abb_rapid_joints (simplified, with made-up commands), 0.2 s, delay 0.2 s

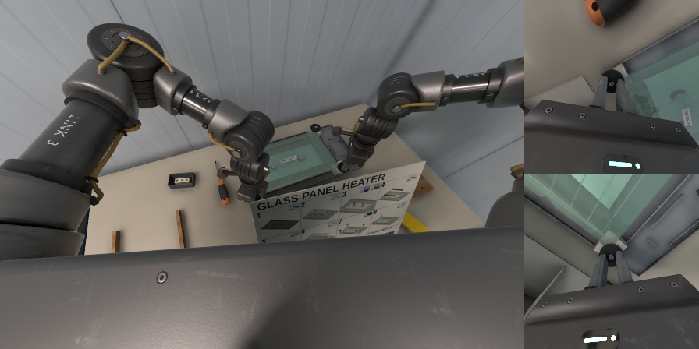R joints 101 47 -124 115 -63 -4 -93, 451 -338 903, 0 0 -100, 93 -37 0, 17. L joints 94 -5 -112 118 -68 -6 94, 346 9 903, 0 0 -100, 89 -45 0, 17. Torso joints 775. Base. Camera 116 -4 1454, 49 -3 -87, -6 -100 0
T_ROB_R: MoveAbsJ [101.0,46.6,-124.3,114.8,-63.2,-3.7,-93.2], v10, fine, tool0;
T_ROB_R: g_MoveTo 16.7;
T_ROB_L: MoveAbsJ [94.3,-4.6,-111.9,117.9,-68.2,-6.3,93.9], v10, fine, tool0;
T_ROB_L: g_MoveTo 16.7;
Set_torso [775.2];
Set_base [0.0,0.0,0.0];

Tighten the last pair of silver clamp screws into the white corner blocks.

T_ROB_R: MoveAbsJ [100.6,46.8,-123.3,115.1,-64.0,-4.0,-146.5], v20, fine, tool0;
T_ROB_L: MoveAbsJ [92.7,-3.8,-109.7,117.8,-70.9,-6.6,146.9], v50, fine, tool0;
T_ROB_L: g_MoveTo 16.1;
Set_torso [774.3];
Set_base [-0.2,0.0,0.0];
